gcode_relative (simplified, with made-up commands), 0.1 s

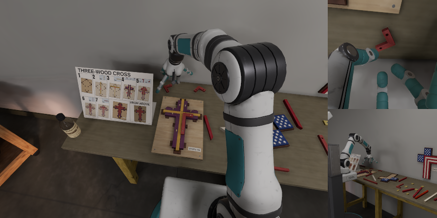R 675 260 114, 25 11 -96, 71 66 26, 29, tips 0 -23 146, 112 -36 129, 13 18 146, -13 18 147, -109 -35 133. Base. Camera 16 200 705, 60 9 -80, 15 -99 0

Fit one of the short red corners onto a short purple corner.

G91 G1 X10.7 Y4.8 Z-4.5 A-0.9 B3.3 C-2.0 S29.2
